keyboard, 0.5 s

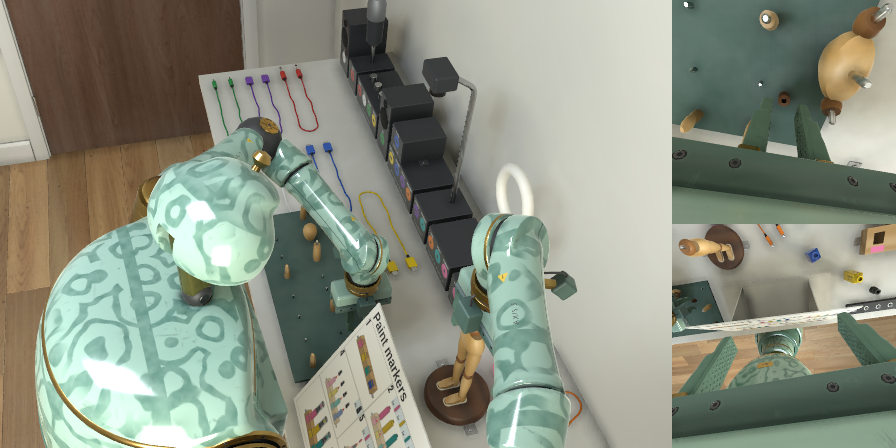R 224 867 597, 0 100 0, 34 0 -94, 110. L 91 1269 939, 0 100 0, 97 0 26, 25. Base. Camera 1322, 3 72 69, 100 -4 0

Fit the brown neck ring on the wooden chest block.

L> f28 s1
